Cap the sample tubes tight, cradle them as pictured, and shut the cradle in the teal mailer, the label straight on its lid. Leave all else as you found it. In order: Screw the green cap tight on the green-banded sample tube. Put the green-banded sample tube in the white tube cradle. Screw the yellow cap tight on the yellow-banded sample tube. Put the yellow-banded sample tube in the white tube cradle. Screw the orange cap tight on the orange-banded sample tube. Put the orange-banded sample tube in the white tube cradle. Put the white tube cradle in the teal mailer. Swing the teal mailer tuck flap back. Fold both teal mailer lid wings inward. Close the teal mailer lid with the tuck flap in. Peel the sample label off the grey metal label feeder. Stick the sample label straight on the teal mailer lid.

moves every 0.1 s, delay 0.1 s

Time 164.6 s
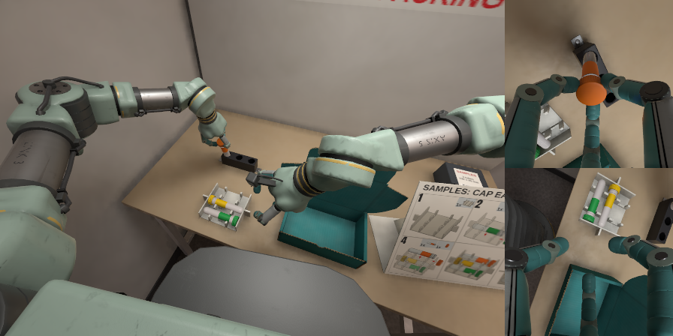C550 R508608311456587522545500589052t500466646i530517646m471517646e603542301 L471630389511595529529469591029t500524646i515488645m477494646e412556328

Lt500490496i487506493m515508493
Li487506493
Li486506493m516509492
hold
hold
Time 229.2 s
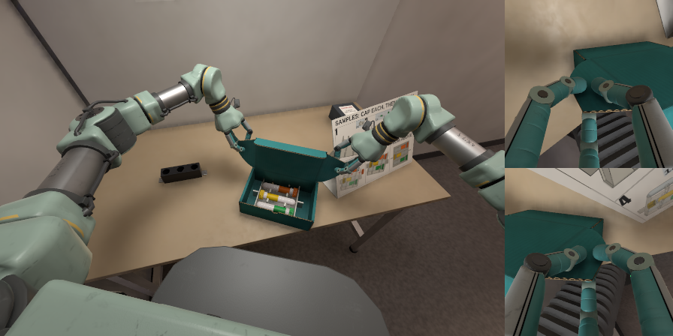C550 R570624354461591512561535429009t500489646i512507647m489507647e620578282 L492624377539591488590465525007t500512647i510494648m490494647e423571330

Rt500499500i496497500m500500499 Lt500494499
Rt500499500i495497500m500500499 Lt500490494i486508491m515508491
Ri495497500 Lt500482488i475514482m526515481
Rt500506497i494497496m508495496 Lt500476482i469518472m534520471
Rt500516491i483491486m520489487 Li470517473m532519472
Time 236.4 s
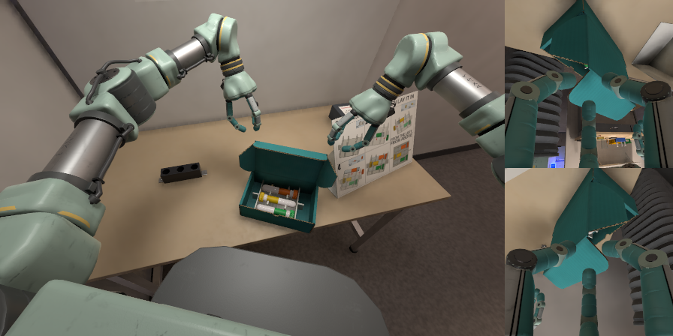C550 R561598354459591490488484402036t500474647i522513647m478513647e611559295 L500598372530591470543516589036t500526647i522487647m477487647e438554334

R496506494500499500500 L500506490500499500500
R495508493 L501508489
R494508493 L501508489500499500500
R495509493500499501500 L501509489499499500500
R496509492 L500510489498500499500
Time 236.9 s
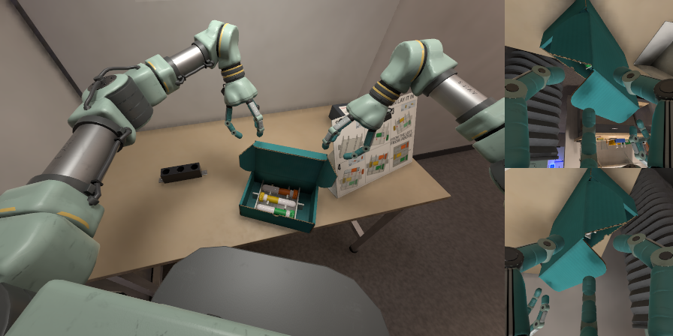C550 R559601353459591490488484402063t500460647i534520647m466520647e611561295 L500601369530591470542516589063t500540647i534480647m466480647e436557334

R496509491499499502500 L499510490
R496510491498499503500 L498510490497501498500
R497511492498499504500 L498511491497501498500
R497511493499499504500 L498511492497501497500
R498512494499499504500 L498512494497501497500
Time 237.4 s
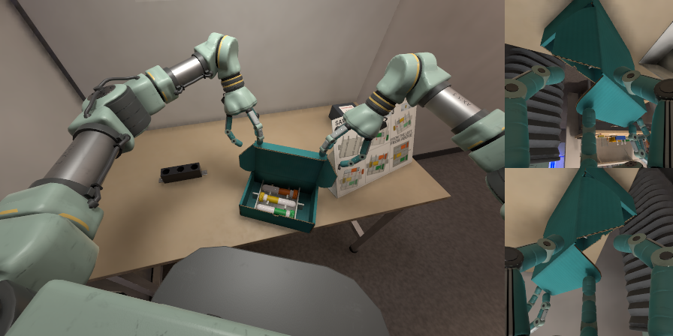C550 R558605350456589488490482402064t500460647i534520647m466520647e612566293 L500605366531589467543518589063t500540647i534480647m465480647e433561334

R498513495499499504500 L499514494496501497500
R499514496499499505500 L499514496496501497500
R498514497499498506500 L500514496496501496500
R498514498499498506500m500499500 L500514497497501495500
R498513499499499507500 L501514498497501494500
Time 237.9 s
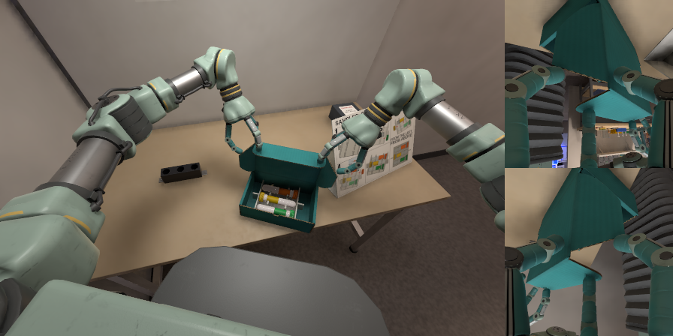C550 R557611348450586486493480402064t500460647i534520647m465521647e613571292 L500611364535586462545521587064t500540647i534480647m465480647e433566333

R498513500500499507500 L502515499496502494500
R497513502500499508500 L504515500496502493500i506506501
R496512503500499509500m501497500 L506515500496502492500i508509502
R494510504501499510500 L507514500496501490500i511511503
R493508503501499510500m502496499 L508513500496501489500i513512503
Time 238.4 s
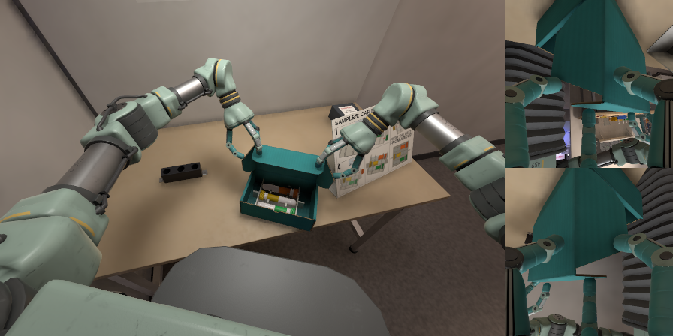C550 R556617349441579484498478402065t500460647i535520647m464522647e612576292 L501615364541579455549523584063t500540647i526471644m465480647e435570334

R492506503502499511500 L508509499497501489500i511511502
R491506502502499511500m503496499 L508508497497501489500i508509501
R491506501503500511500 L508508495497501489500i507510500
R490506501503500510500 L509509495497501488500t500498500i507510500
R490507501504500510500i497497500 L509509495498501489500t500497500i506511500
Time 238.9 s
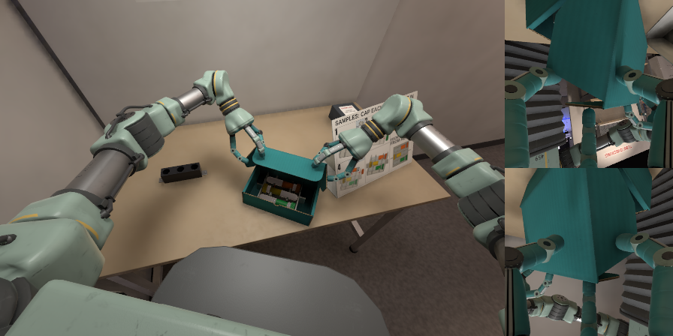C550 R553619350430569484503481402066t500460647i537522647m465521646e611582291 L504619363551570450553520583067t500542647i535477647m465480647e437575332

R489507498506499506500i496496500 L506509492502503491500t500495499i497507499m505503499
R489507493508497502500m503495500 L502510487507504493500t500492499i492507498m508505498
R488508488511496498500i494493500m504495500e505516487 L499510483510506494500
R487509485512496497500i494491500 L499510480512506495500e479521489
R489509484513496496500i494490500m506497500 L498510479512507496500
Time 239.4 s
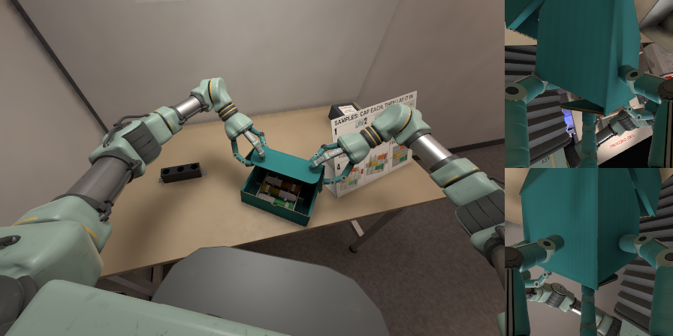C550 R550621349426565487508489401069t500460647i537525646m463519646e611586288 L506621361558566452556510582059t500544647i528477646m472484645e432580330

R490509484513496496500i493489499 L498511477512507497500t500491499i502506500
R491510485513496496500i493488499m508498500 L498513478511507497500
R492510487512497497500i493488499m509499500 L499513479510507498500
R492510490510497497500i493488500m510499500 L500513482507507498500t500487499
R493507493508498498500m510499500 L501512485504506499500t500485499i503505500m502501500
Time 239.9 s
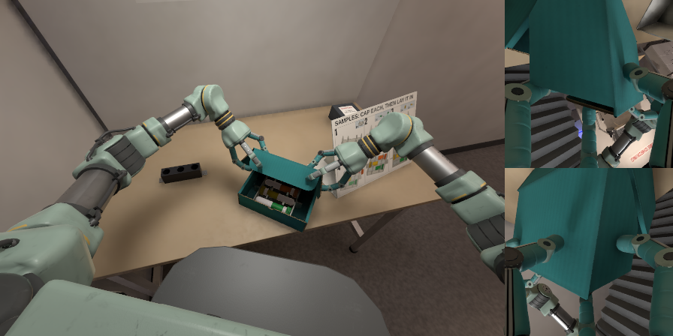C550 R548624343431572494514505401067t500460647i536523646m461517647e616591281 L504623356559572463560492580058t500549646i523480645m473485645e422587326

R494506496i493489500m511500499 L502511487501506499500t500483499i502506500
Rm510501499 Lt500481498i501507499m504502499
Rm510501499 Lt500479498i499507499m504502499
Rm510501499 Li499508499m504502499
Rm510501498 Lt500477497i498508499m504502498
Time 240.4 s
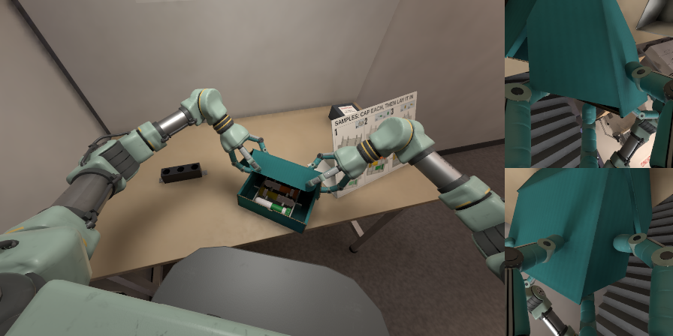C550 R548625341433574498515511402064t500460647i535520646m465519647e617591279 L504624355560573467561485578056t500552646i522480644m476486644e419588324

hold
Rt500496500i498493500m505502498 Lt500476497i498508499m503502499
R496503499t500488500i506498501m495506499 L503507491t500483499i505504501m495497502
R498503498t500485500i512502502m489509500 L503505493t500495500i518496503m481489504
Ri513503501m488508500 L503503496t500504500i527492503m473484503
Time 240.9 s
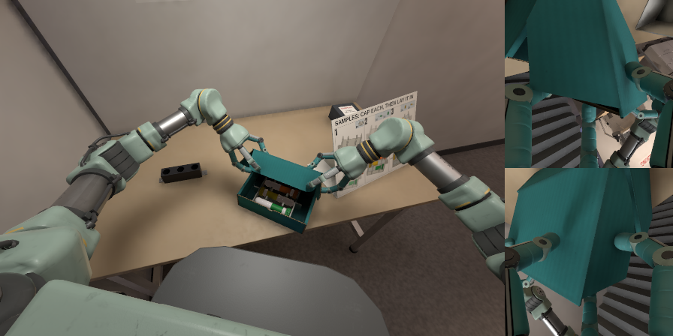C550 R548626341433574498515511402075t500452647i539521647m463525646e617591279 L504624355560573467561485578055t500551646i522480644m478487644e419588324

Ri510504500m491505500 L502501500t500505500i525490502m477487502
Ri507504499m494502499 L501497502t500504500i520493500
Ri501505499m497500500 L500494502i507498500m495497500
Rm500499500 L499495501t500500501i501501500
Ri498503500m502498501 Lt500499500i498501500
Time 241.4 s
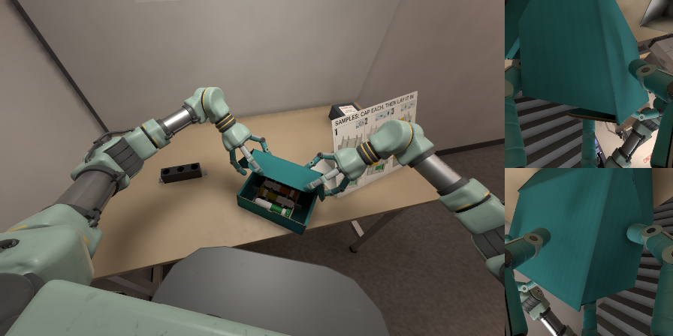C550 R548626340432573498516512402100t500444647i550526647m448532646e617592278 L504624355558573463564488576098t500557646i551471647m452472647e422587325

Ri498502500m503497501 Li498501500
R499499499m503496501
R500497499m504496501 L500497499
R502494499m505496501 L499495499
R505488500i498501499m505496500 L498489499
R508483500m505497500 L497484500
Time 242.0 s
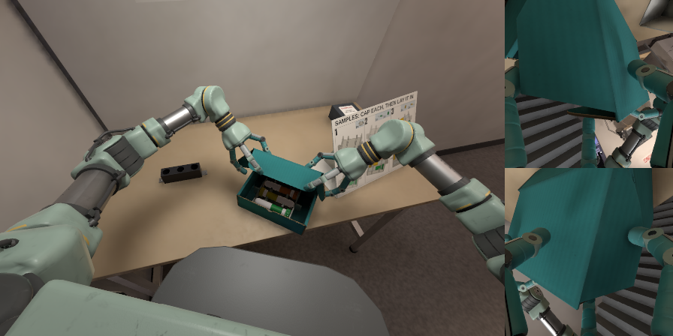C550 R548626340432573498516512402098t500444647i549529647m449529646e618592278 L504623355557573463564488575096t500556646i549472647m452472647e422586325

R511479500i499500500m505498500 L496479501
R513477500i501499500 L495476501
R511475502498500498500 L494474502500499502500
R508472506496499496500m503500500 L493472505499499505500
R502470512492499492500 L490471509497498511500
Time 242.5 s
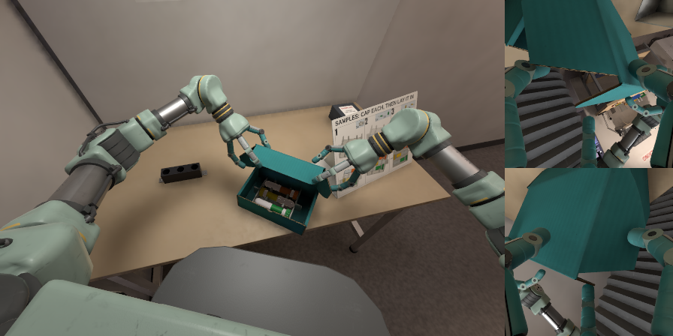C550 R553618341432573498515511402095t500444647i548528646m453526646e620587278 L503615356557573463564488576096t500557646i549472647m452472647e421581327

R497467518488499488500m500501500 L487470514495498517500
R493465523485499484500m498501500 L485468518494497522500
R492464525484499481500 L484468520494497524500
R491464524484500481500m498501500 L484468520495496525500
R492466522486500481500 L486471517496496523500
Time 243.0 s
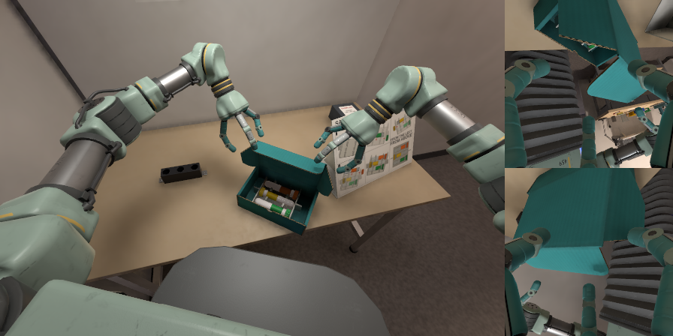C550 R552605348446582483517491402095t500444647i549528646m453527646e611569294 L497603362540582459562509578096t500556646i549472647m452472647e428564332

R493473516489500485500 L489476513498496518500
R495481510493500489500 L492483508499498513500
R498489504 L495490503500499507500
R499495501
R500498499
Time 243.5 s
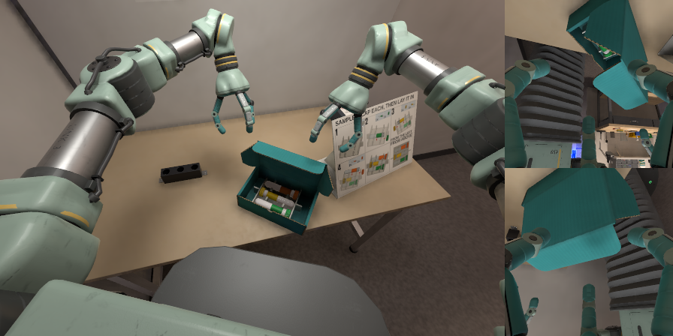C550 R551595355463588470513473405096t500444647i549528646m452528646e595551305 L492595368520588457554527580096t500556646i549472647m452472647e441548334

hold
hold
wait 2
R500499497 L500500497
R500499496 L500500496
hold
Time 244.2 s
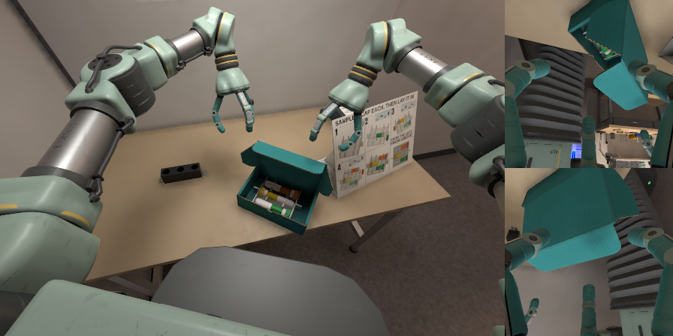C550 R551594355464588470513473405096t500444647i549528646m452528646e594550306 L492594368520588457554527580096t500556646i549472647m452472647e441548334

hold
hold
B500501499
B499508489
B499521472
B499535455
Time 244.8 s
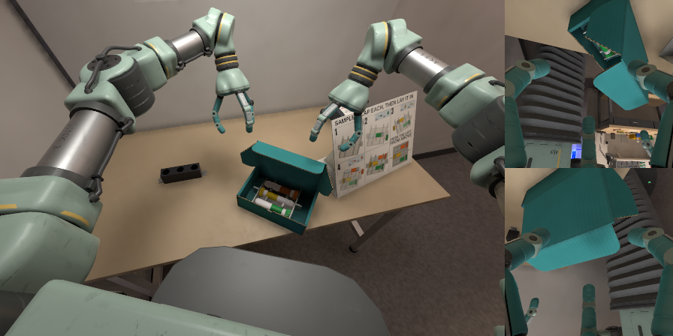C550 R550595355464588470514473405096t500444647i549528646m452528646e593550306 L492595368520588457554527580096t500556646i549472647m452472647e439548334

B498544443
B498547439
B498544444
B499535456
B499520474
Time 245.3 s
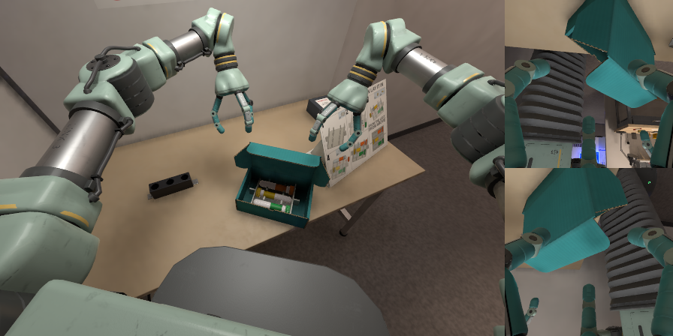C550 R551594355464588470513473405096t500444647i549528646m452528646e596550306 L492595368520588457554527580096t500556646i549472647m452472647e442548335

hold
hold
hold
hold
hold
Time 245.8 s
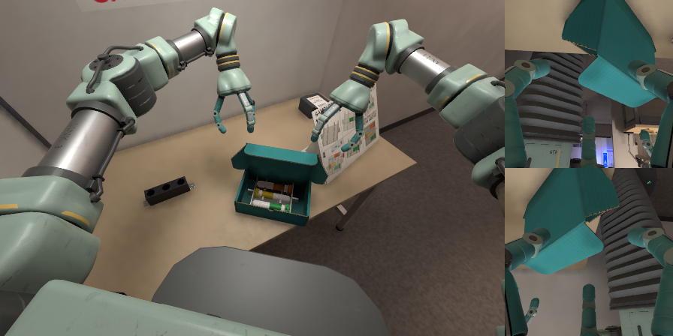C550 R551595355463588470513473405096t500444647i549528646m452528646e594550305 L492595368519588457554527580096t500556646i549472647m452472647e440548334

hold
hold
hold
hold
hold
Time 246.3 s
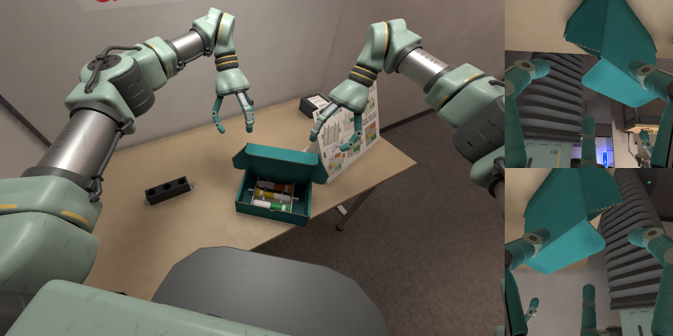C550 R551594355464588470513473405096t500444647i549528646m452528646e595550305 L492595368520588457554527580096t500556646i549472647m452472647e441548334

hold
hold
R499501498500499499500t500504500i496498500m504498500 L500501497500501500500t500497500i496502500m503502500
R500504497500498499500t500506500i495497500m505497500 L501504497500502501500t500489500i490505500m509506500
R501510497499496498500t500507500i490494500m510494500 L503510497500504502500t500494500i492505500m508505500
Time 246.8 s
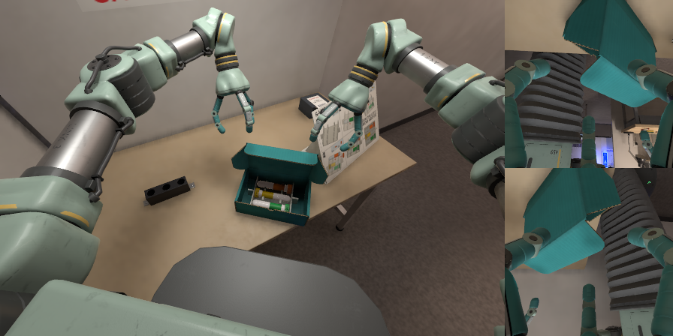C550 R551595355464588470514473405092t500446647i547527646m454527646e594550306 L492595368519588457554527580092t500554646i547473647m453473647e441548335

R503515496499494497500t500501500i497498500m502499500 L505515497501506503500t500500501i498501500m502501500
R503519496499493496500t500504500i496498500m504498500 L506519496501508504500t500496500i497502500m503501500
R503519496499493496500t500504500i495497500m506497500 L506519496501508504500t500488498i486508497m514508497
R502515496499494497500t500516498i481489497m520489496 L505515496500506504500t500498500i498501500m502501500
R501510497499495498500t500503500i496498500m504497500 L503510497500504503500t500501500
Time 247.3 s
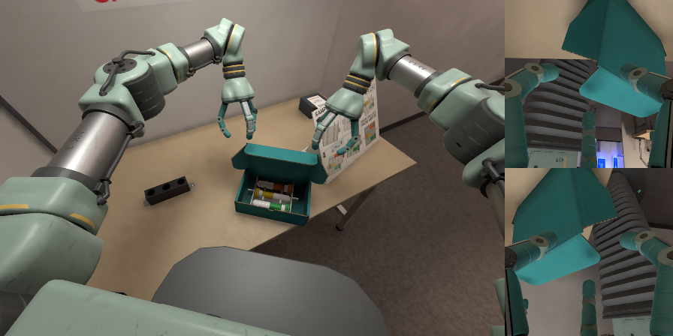C550 R552602354471589465521471407073t500454647i538522646m463522646e591552307 L494602368511589456560529574065t500542646i534480646m466480646e447550335

Rt500498500i504503501m495503501
hold
hold
Ri502501500
hold
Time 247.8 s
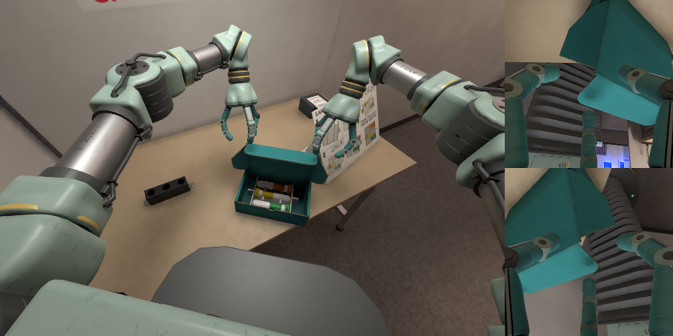C550 R552604354473589464524470408073t500455646i539523647m462522647e590552307 L495604368508589456561531573074t500545646i539478647m461477647e449550335

hold
R499500497 L500501496
R499502496 L500503495
R498506495 L500506494
R497509494 L500508493
R496511494 L500510492
R496511493 L500511492
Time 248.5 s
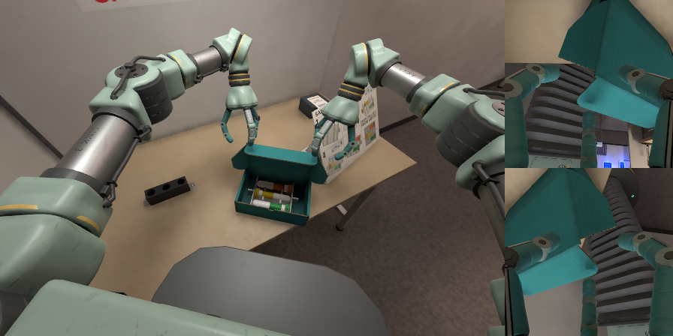C550 R552606353473589464524470408073t500455646i539523647m462522647e591554307 L495606367508589456561530573074t500545646i539478647m461477647e448552335

R497510494 L500511493
R498509494 L500509493500501500500
R498509495500499499500 L499508494501501500500
R498509495 L499509494501502501500
R498510495500498499500 L499511495
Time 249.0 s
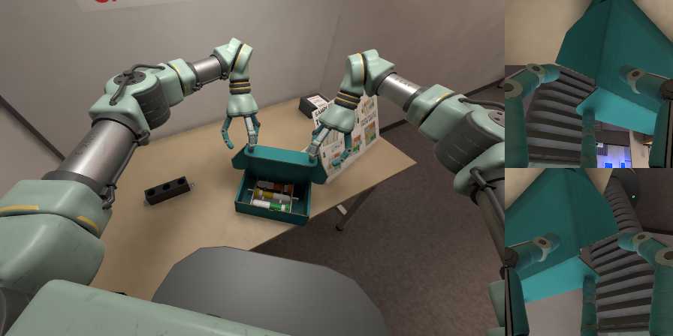C550 R551611352474589464524470408074t500455646i539523647m461523647e592557307 L495611365508589456562530572074t500545646i539478647m461477647e446555335

R498511496500498499500 L499512495501502501500
R499511497 L500511497m501501500
R499511498501499500500 L500510498501502499500
R500510499501499501500 L500510499500501499500m502502500
R500510499 L500510499
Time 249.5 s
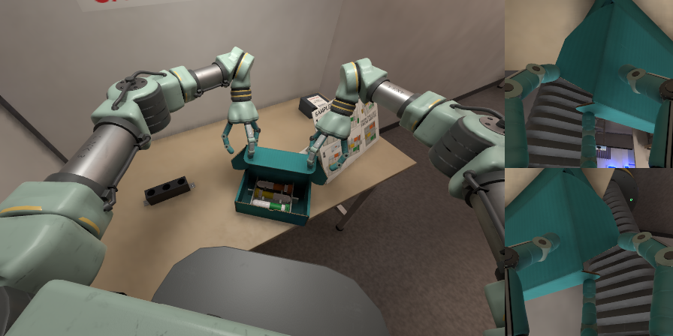C550 R550616351476590463526469408074t500455646i539523647m461523647e591560307 L495616364506590457563530571075t500545646i539478647m460476647e446558335

R500509499501501502500m500499500 L500509499499499499500
R501508499500502502500 L499508499499498498500m502503499
R501506499500503502500m500498499 L499506500499497498500
R501504499500503502500 L499505500500497498500
R500503499 L499503499
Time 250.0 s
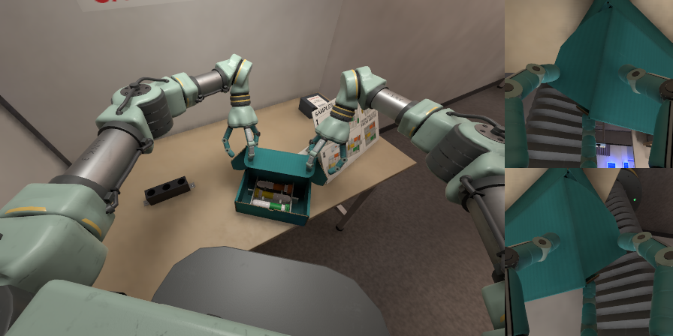C550 R550620351473589464525470408074t500455646i539523647m460523647e592563306 L495620364509589455563530571075t500545646i539478647m460477646e446561335

L499502498500498499500m502503500
Lm503503500
hold
Rm501498501
Lm503502501
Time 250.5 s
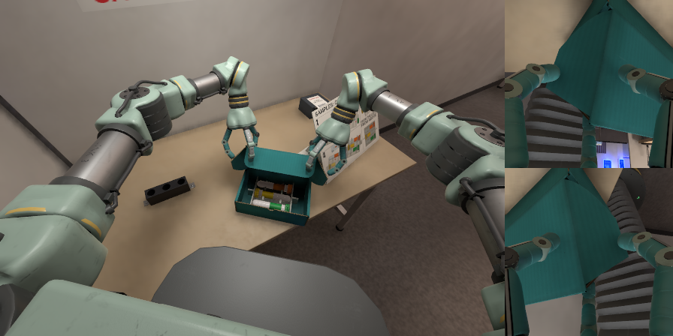C550 R551621352471589464524471407074t500455646i539523647m460523646e593564306 L495621365511589455562529573074t500545646i539478647m461477646e445562335

hold
hold
hold
R499500498500501501500t500504500i496498500m501499500 L500500498500500499500t500496500i496502500m501502500
R498500498501502503500i495497499m505497499 L501500498500499497500t500495500m500501500
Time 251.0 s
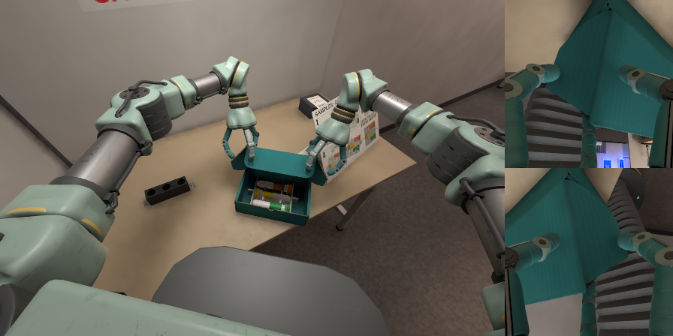C550 R551621352471589464524471407074t500455646i539523647m461522647e592564306 L495621365511589455562529573074t500545646i539478647m461477647e445562335

R497501498503503507500t500505499i493495498m508495498 L502501497500498493500i496502500
R496501497504504510500t500506499i493496498m509494498 L503501495499497489500t500496499i494504498m508505498
R496502497505504513500t500505499i494496499m508494499 L504502494499496486500
R495504497506505515500t500505500i495497500m507495500 L504503494499495484500t500495500i493504499m510506499
R494504497506505515500t500497501i505503502m497500502 L505503494499494484500t500501501i502498501m500501501
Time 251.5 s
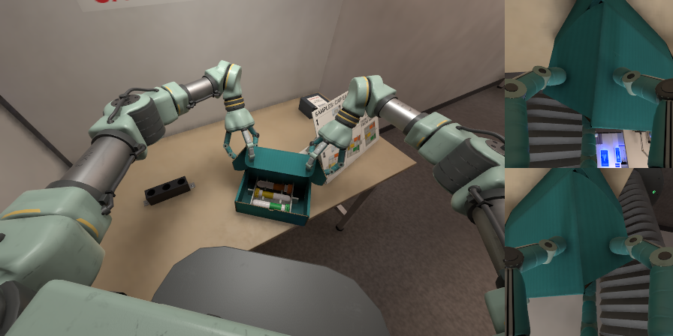C550 R549621351456585471523479405054t500464645i529517645m470519645e599570302 L497622363527585455563520575059t500538646i532482645m468480646e438568334

R493504497507506515500i507504502m495501502 L505503494499494483500
R493503497507505515500i507505502m494501502 L505503494499495483500i505497501m496500501
R494503497507506515500i504503501 L505503494499495484500i503498501
R494502497506505515500m498499500e508529483 L505503494499495484500
R494502497506505514500e506527485 L505503495499495486500i500500501
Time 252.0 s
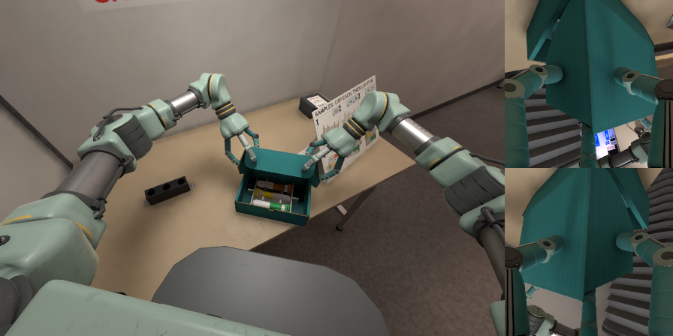C550 R546623351439577482519492402068t500460646i537522647m464521648e605579296 L499623362547577456560508579066t500540647i537479647m464478647e430575331

R496502498505504511500i499499500m500498499 L504502495499496488500m500503500
R497502498503503508500m501498499 L503502497500497492500i498501500
Ri498498499m502498499 L503501497500498495500
R498500499501501502500i498498499 Li498502500m502503500
Ri497498499 Li498502500m502504500
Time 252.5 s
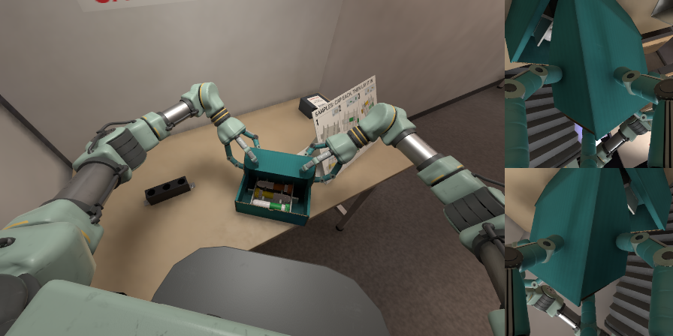C550 R544623351428569488516499401067t500460646i537521647m464521647e608587290 L500623361559569458557500582067t500540647i536479647m464479647e425582328

Ri497498500m502498500 Li498502500
Li498502500m502504500
Ri497497500m502498500 Lm503503500
Ri497497500m502499500 Li498501500m503503499
Ri496497500m502499500 Li498501500
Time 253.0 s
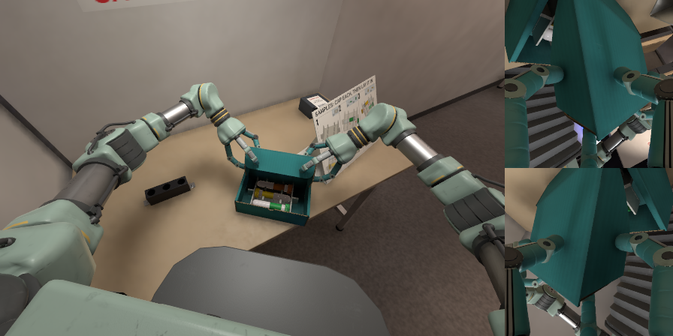C550 R544623351428569489515500401065t500460646i536521647m465520646e608587290 L501623361560569458557500582065t500540647i535480647m464480647e425582327

Rm502499500
Li498501500
hold
R499500498m503499500 L501500498501500500500m503502500e505504500
R499501497502500500500 L501501496502501500500i497501500
R498502494504499499500i496497499m503500500 L500503493504502500500
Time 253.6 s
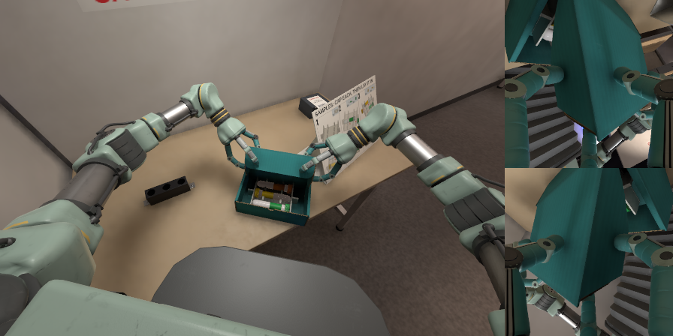C550 R544623351428569489515500401064t500460646i535520647m465519646e608587290 L501623361560569459557500582064t500540647i535480647m465480646e425583327

R497504491507497497500 L499504490507503499500
R496505488510496496500 L499506487510503499500i498501499
R495507486512496496500 L499507486512504499500
R496508486512496496500 L498508485513504499500m504501500
R496508486512496495500 L498509485514504499500i498501500
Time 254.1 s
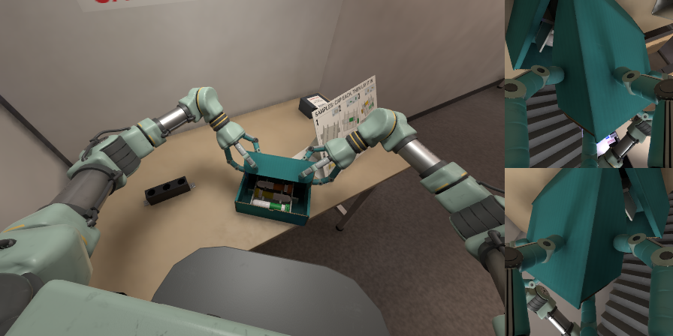C550 R543626348431572494519509402064t500460646i534520647m465520647e611589286 L500626358559572464560491580064t500540647i535480646m465481647e420586325

R496509487512496495500 L498510485514504499500
R496510487512496495500i498499500 L499511486513504499500
R496510487512496495500 L499511486513504500500
R496511488512496494500 L499512487513504500500m504500499
R496511488512496494500 L499512488514504500500
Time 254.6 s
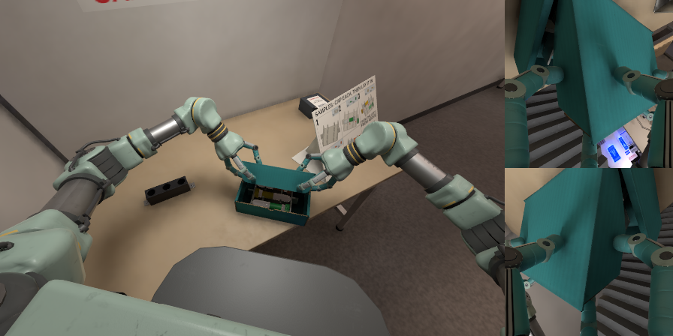C550 R542630343437578503526525407064t500460646i534520647m465520647e615593281 L499630353558577475564475573064t500540647i535480646m465481647e413590320

R496512488512496494500 L499513488514504500500
R496512489512497494500 L499513488514504500500
R496512490512497493500 L499513489513504501500t500499500i497502500
R496513491512497492500t500502500 L499513490514503502500
R496513491511498490500m502498499 L499513490515502504500
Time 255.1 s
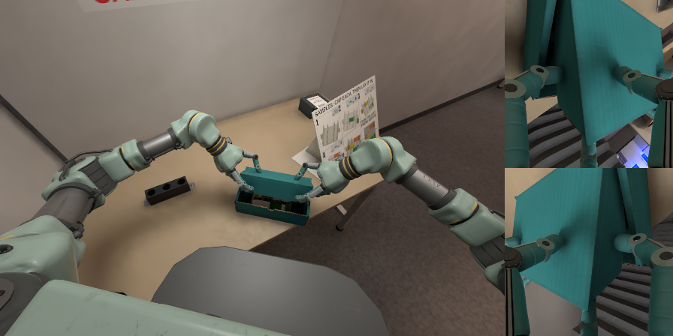C550 R541635339444581515533538414065t500459646i535520647m466521647e618595275 L498635349557581489568461563065t500541647i535479647m466479647e407593315

R496513491512500485500t500502501 L499514490518500508500
R496512490513503479500 L500513490521497513500t500498500i496503499
R495510491510505475500m502497500 L501511490519495518500
R495508491503507475500i498498499 L501508490514493522500i496504499
R495506493494507477500i500499500m501497500 L502505491505493523500m502503499
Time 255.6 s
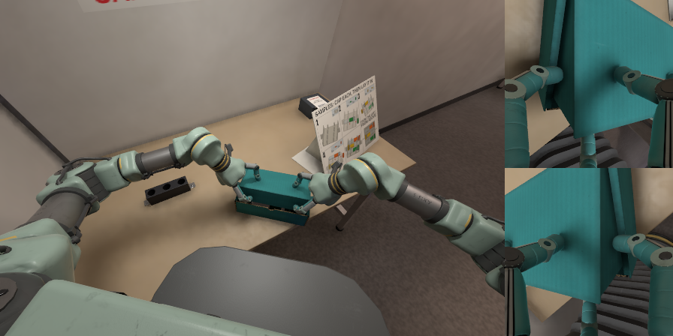C550 R540641336464588531542544421063t500460647i533519647m466521646e617596276 L497642346546588512573456552065t500540646i535479647m466478647e405594314

R496505494485506481500i502501500 L502504493496494524500
R497504496479504484500t500502499e469472543 L502503494489496524500m502504499
R498503497476503485500e467471541 L501503496485497524500t500498500m502504500
R498503498476502486500 L501503497484498523500i499501500m502504500
R498502499477501488500 L502503498484499521500
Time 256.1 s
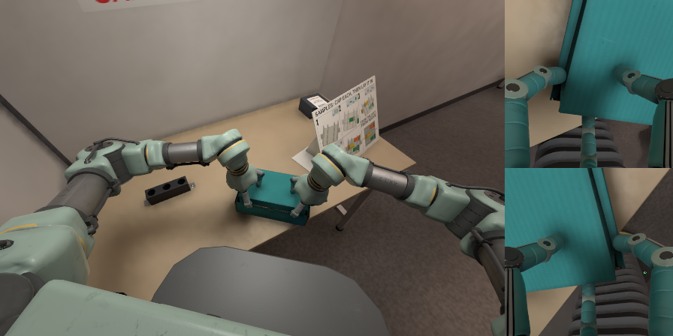C550 R539644333492599514545516412064t500460647i534519646m466519647e606586292 L497644343513599510579483559062t500541647i533482646m466480646e420587324

R498501500481500490500 L502502499487500518500t500497500i501499500
R498500500486500493500m499501500 L501501499491500513500i502498500m499499500
R499499499492500496500t500499500 L500500498494500508500m498498500
R499499499496500498500m499502500 L499499498497500504500
Li501499500
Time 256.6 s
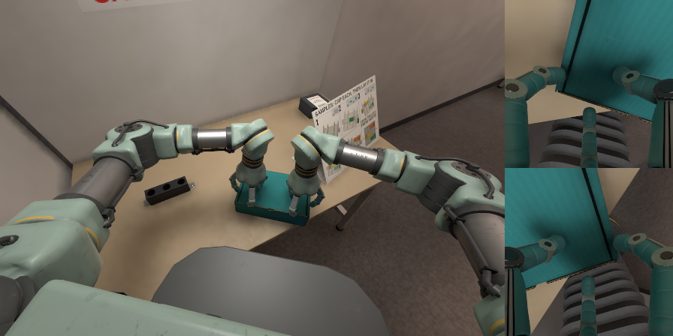C550 R539645332506599488545487411062t500461646i534520646m466519646e595580301 L497645342490599492579513560061t500539647i534481646m467482646e435580330

hold
R500499499t500499500 L500500499
Lt500500499m500499500
R500499498502500501500 Lt500501500
R501499497504500502500
R503499495508499506500
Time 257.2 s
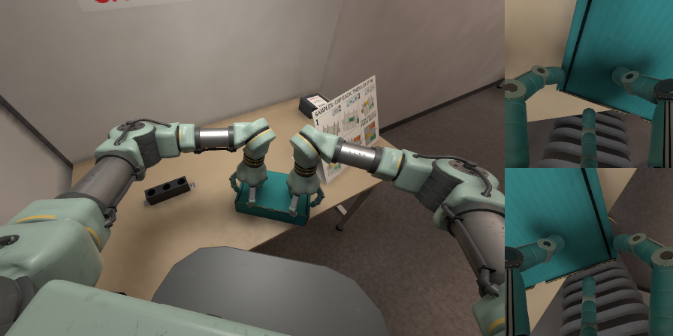C550 R539645332506599487545486412063t500460646i534520646m466520646e594580302 L497645342489599491579514559062t500538646i534480646m466480646e436580330

R505499493513499509500
R507500491518499513500 Lt500502500
R507499489522499515500
R508499488524499516500
R507499488525499516500 Lt500502501
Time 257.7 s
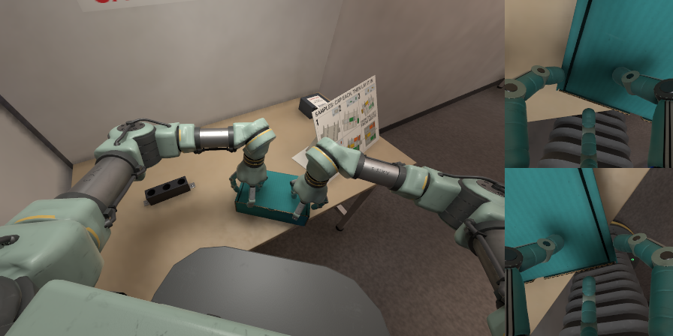C550 R541646330490599511546514412064t500460646i534520646m466520646e610588288 L497645342489599491579514559063t500539646i534480646m466480646e435580330

R507500490523500515500 Lt500503501
R505502491520500513500
R504505494514500510500
R502510497509499506500 Lt500503501
R500512501
